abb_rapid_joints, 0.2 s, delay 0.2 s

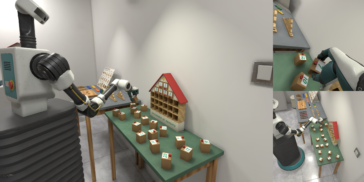R joints 36 -9 84 -1 -58 -14, 684 -145 137, 37 -1 -93, 91 22 35, 40, tips 15 19 124, 23 75 125, 6 75 125, -10 42 57, -22 41 51. Torso joints 284. Base. Camera -318 -856 506, 80 54 -24, 56 -83 -2
MoveAbsJ [36.3,-9.1,83.8,-0.9,-57.7,-14.2], vmax, fine, tool0;
g_MoveTo 40.2;
Set_thumb [15.4,19.4,124.3];
Set_index [23.3,74.7,125.3];
Set_middle [5.8,74.5,125.4];
Set_ring [-9.7,42.3,56.6];
Set_little [-21.5,40.7,51.4];
Set_torso [284.2];
Set_base [0.0,0.0,0.0];

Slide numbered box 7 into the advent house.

MoveAbsJ [33.9,-5.2,87.8,3.0,-55.2,-41.9], vmax, fine, tool0;
g_MoveTo 25.8;
Set_thumb [16.3,35.9,121.1];
Set_index [22.7,66.3,124.0];
Set_middle [5.5,65.3,123.1];
Set_ring [-9.8,42.5,56.4];
Set_little [-21.2,40.8,51.3];
Set_base [0.0,-0.2,0.0];
